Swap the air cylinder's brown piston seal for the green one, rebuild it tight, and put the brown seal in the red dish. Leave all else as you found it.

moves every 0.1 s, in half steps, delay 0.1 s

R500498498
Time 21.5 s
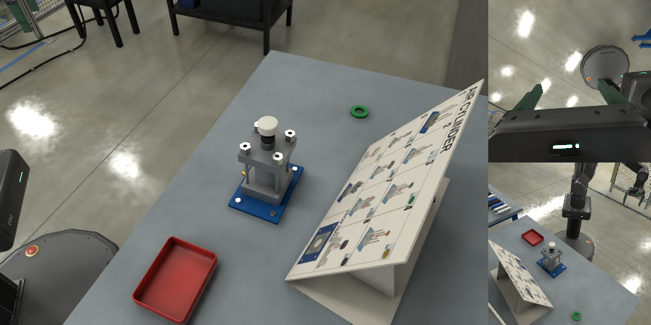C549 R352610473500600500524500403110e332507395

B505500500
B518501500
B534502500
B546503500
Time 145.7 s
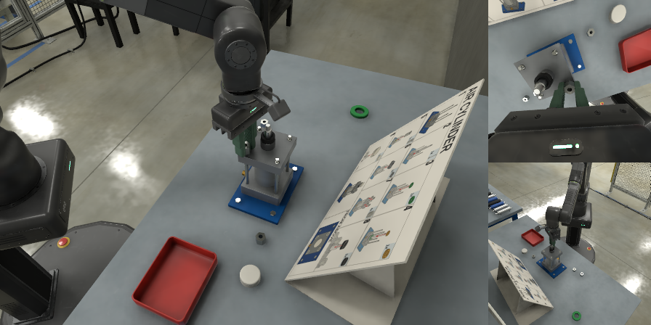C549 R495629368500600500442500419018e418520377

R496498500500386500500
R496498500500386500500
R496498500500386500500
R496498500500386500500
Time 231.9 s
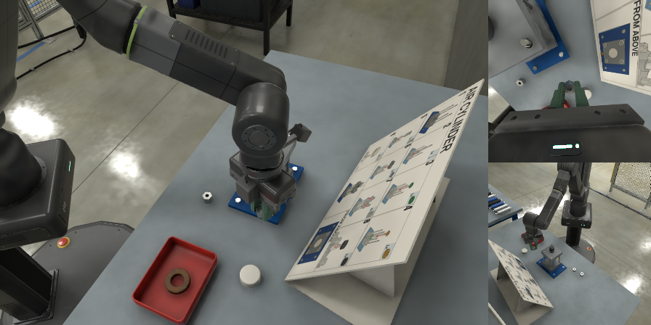C549 R503641341500600500577500436018e431531364

R508456526500394500500
R508460530500396500500
R510462535500396500500
R513464541500396498500
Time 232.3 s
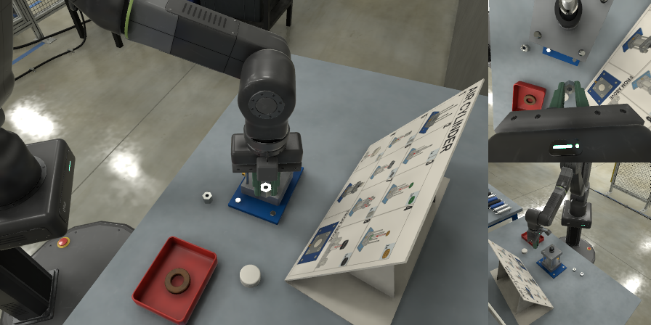C549 R505632347500600500599500511018e428528367

R513466543500396498500
R513468543500396500500
R513470539500402500500
R513474537502414500500
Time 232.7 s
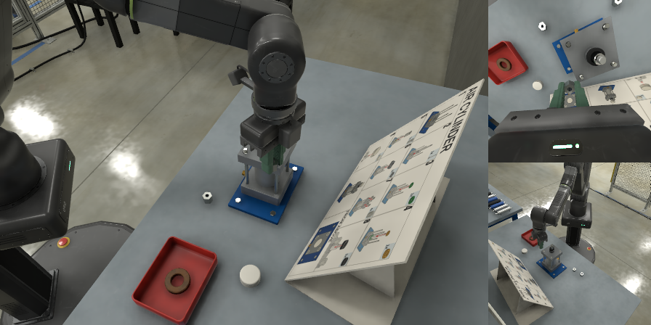C549 R509625356500600500562500579018e426527372

R508482528502434500500
R503496520500454500500
R501514510500476500500
R498528504500492500500
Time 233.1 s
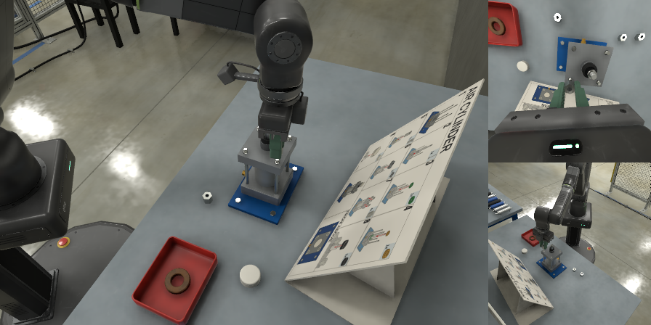C549 R511623361500600500521500598018e426527374

R498528500
R498520500
hold
hold
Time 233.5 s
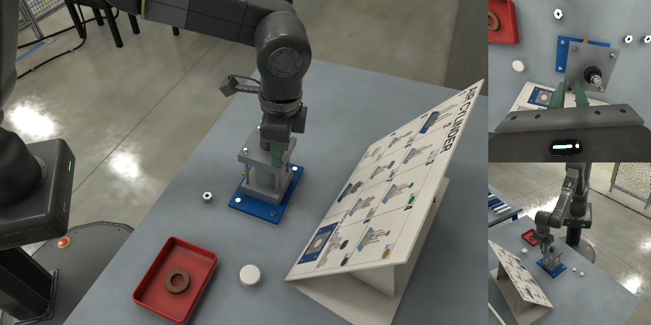C549 R511628361500600500520500598018e428528375

R498500500500548500500
R498500500500596500500
R498500500500612500500
R498500500500612500500
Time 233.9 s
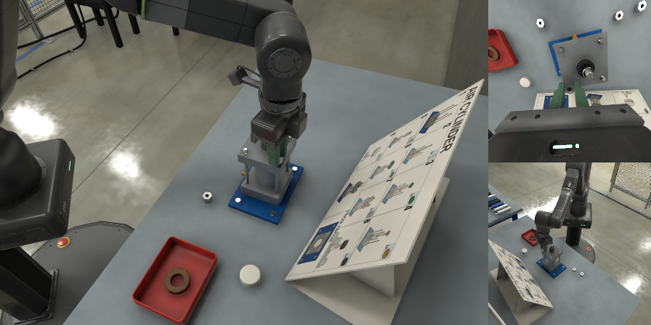C549 R511628361500600500562500579018e429528375

R498500502500614500500
R498500502500614500500
R498500502500614500500
R498500502500614500500
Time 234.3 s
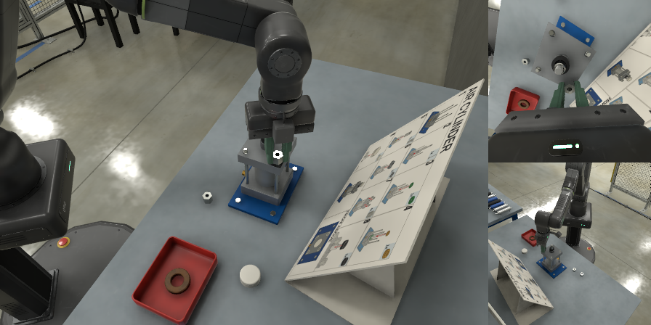C549 R511628361500600500600500504018e429529375

R498500500500612500500
R498500500500612500500
R498500500500614500500
R498500502500614500500
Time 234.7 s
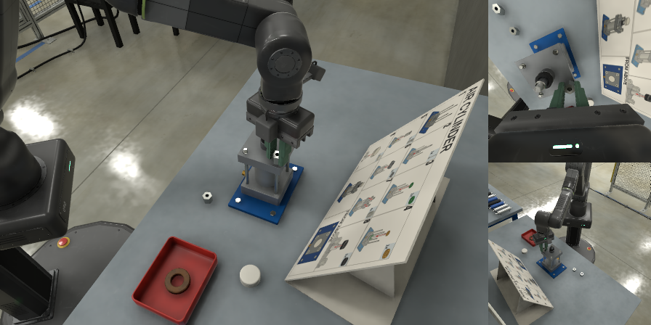C549 R511628361500600500568500426018e429529374

R498500502500614500500
R498500502500614500500
R498500500500614500500
R498500500500614500500
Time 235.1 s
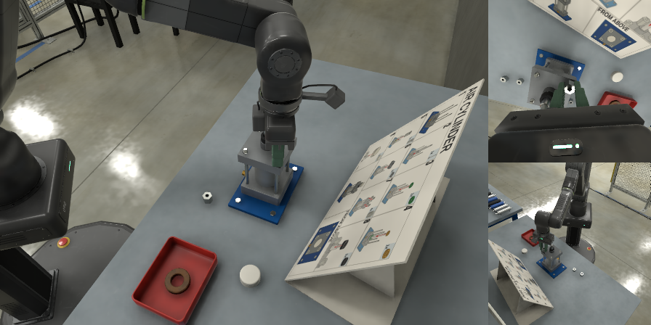C549 R511628361500600500487500401018e429529375

R498498500500614500500
R498498502500614500500
R498498502500614500500
R498498502500612500500
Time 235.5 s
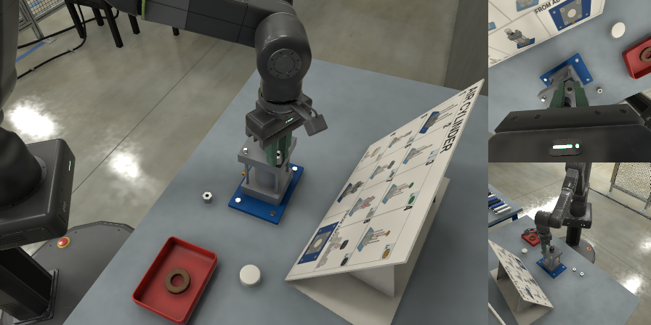C549 R511628361500600500416500446018e429529374

R498498500500612500500
R496498500500614500500
R496498500500614500500
R496498502500614500500
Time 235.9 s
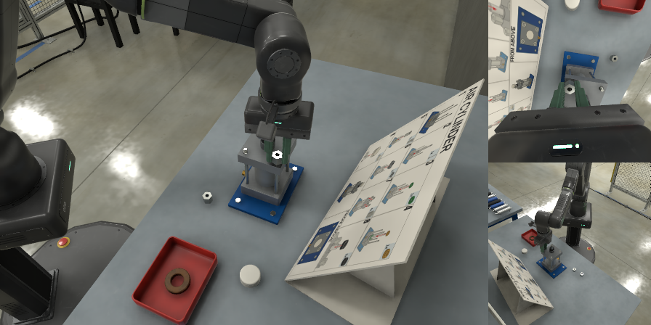C549 R511628361500600500404500529018e428528374

R496498502500614500500
R496498502500606500514
R496498502500566500508
hold
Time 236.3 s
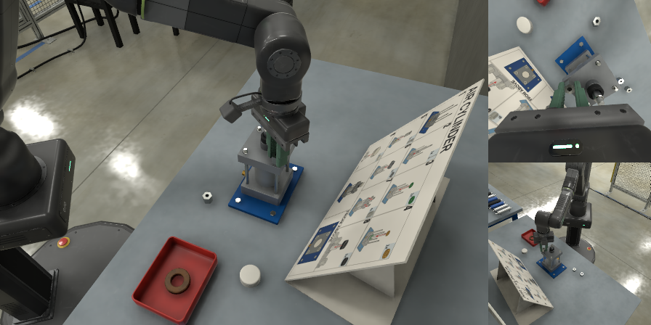C549 R511628361500600500454500589018e428528375

hold
R498498500
R500498500500500500500
R498498500500492500500
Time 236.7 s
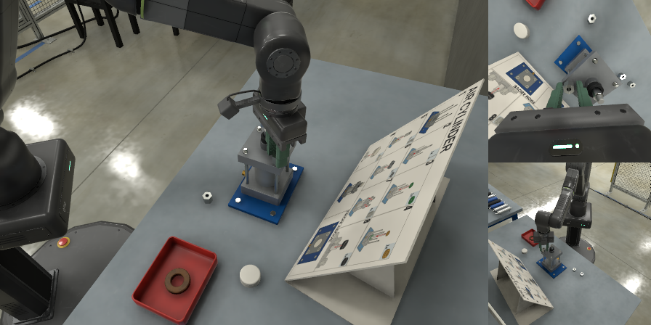C549 R511628361500600500458500591026e428528375

R498500500500452500500
R498498500500408500500
R498498500500390500500
R498498500500386500500
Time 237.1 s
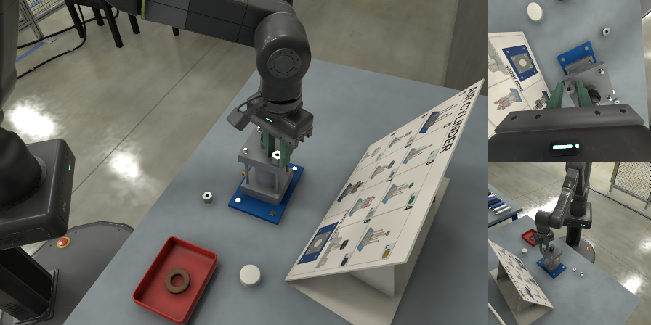C549 R511628361500600500421500562026e428528375

R498498500500386500500
R498498500500386500500
R498498500500386500500
R498498500500386500500
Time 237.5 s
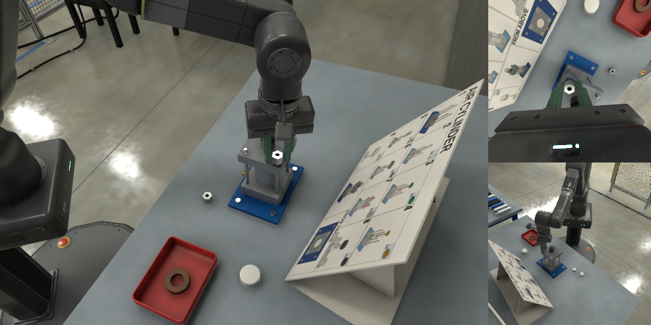C549 R511628361500600500402500479026e428528375

R498500500500386500500
R498500500500386500500
R498498500500386500500
R498498500500386500500
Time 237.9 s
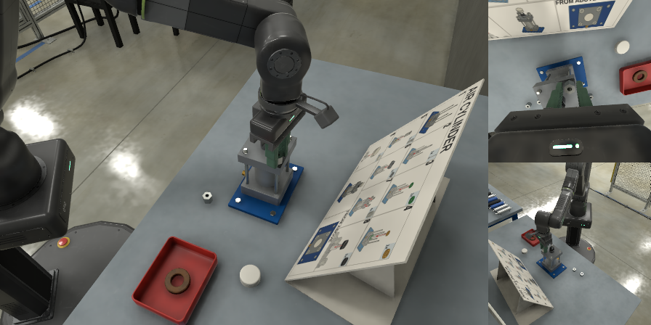C549 R511628361500600500453500412026e429528375

R498498500500386500500
R498498502500386500500
R496498502500386500500
R496498500500386500500
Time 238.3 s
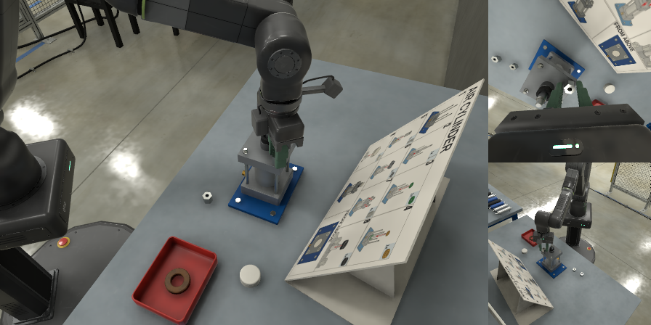C549 R511628361500600500538500407026e429529374

R498498500500386500500
R498498500500388500500
R498500500500388498500
R498498500500386498500
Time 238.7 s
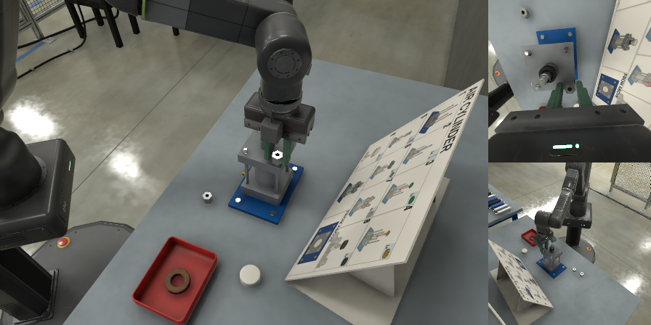C549 R511628361500600500595500469026e429529374

R498498500500386500500
R498498500500386500500
R498498500500386500500
R498498500500394500474
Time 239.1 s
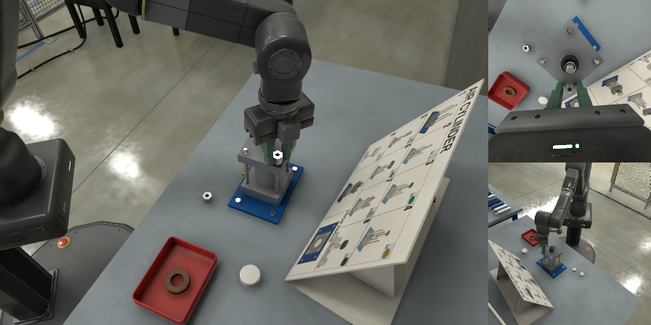C549 R511628361500600500585500553026e429529374

R498498502500434498500
R498498502500478498500
R498498500
R498498500500508500500
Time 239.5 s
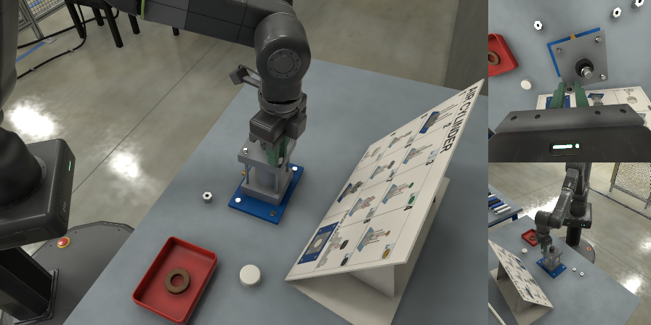C549 R511628361500600500557500582018e428528375

R498498500500548500500
R498498500500592500500
R498498500500610500500
R498498500500614500500
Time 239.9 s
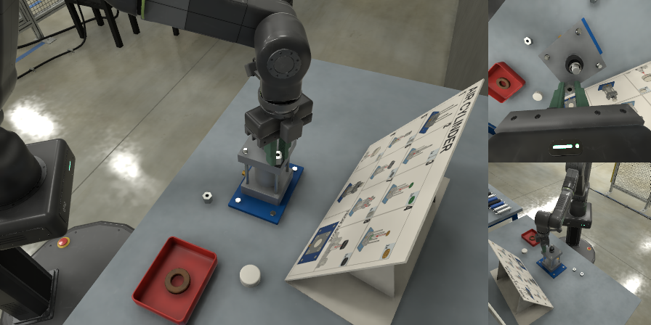C549 R511628361500600500588500547018e428528375

R498498500500614500500
R498498500500614500500
R496498500500614500500
R496498500500614500500
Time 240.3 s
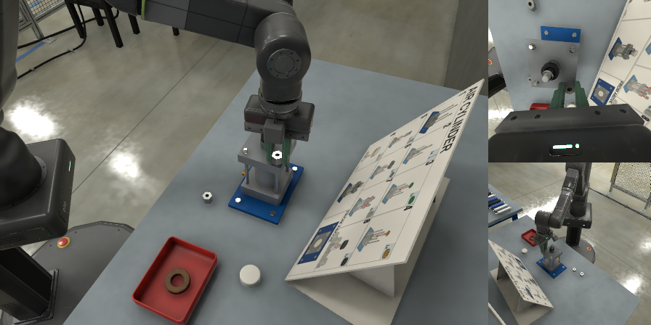C549 R511628361500600500593500463018e428528375

R496498500500614500500
R496498500500614500500
R496498500500614500500
R496498500500614500500
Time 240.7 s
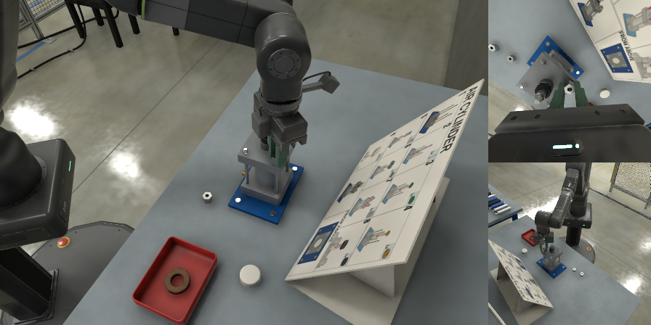C549 R511628361500600500531500405018e428528375

R496498500500614500500
R496498502500614500500
R496498502500614500500
R496498502500614500500
